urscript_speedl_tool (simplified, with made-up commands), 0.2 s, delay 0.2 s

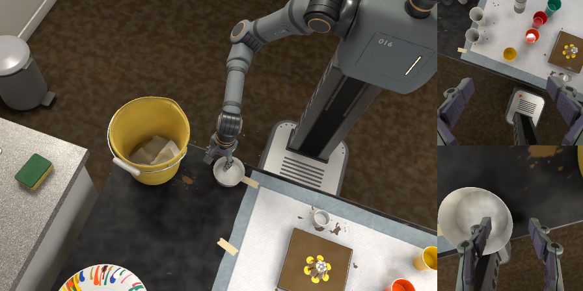R 113 1309 586, -6 99 -9, -79 0 61, 60. L 777 888 359, 1 91 -42, -100 -1 -3, 106. Camera 1346, 8 89 44, 100 -9 0

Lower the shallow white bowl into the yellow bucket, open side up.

right: speedl(in_tool([0.003, 0.003, 0.000, 0.00, -0.01, 0.00]), a=5)
right: rq_move(232)
left: speedl(in_tool([0.000, 0.000, 0.000, 0.00, 0.00, 0.00]), a=5)
left: rq_move(0)
